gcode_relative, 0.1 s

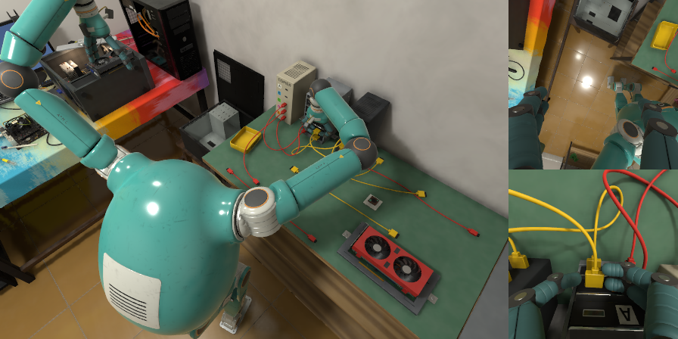R 617 -251 866, 12 -3 -99, 25 97 0, 27, tips 0 -24 129, 12 19 129, -12 22 131. L 329 389 1221, 0 0 -100, 0 -100 0, 126, tips 0 75 145, 12 -74 147, -12 -74 147. Base. Camera -250 -402 1722, 55 28 -79, 41 -91 -4

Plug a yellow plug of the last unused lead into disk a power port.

T1 G91 G1 X0.0 Y0.0 Z0.0 A0.0 B0.0 C0.0 S35.7
T1 M100 (middle) 0.0 -1.1 -0.2
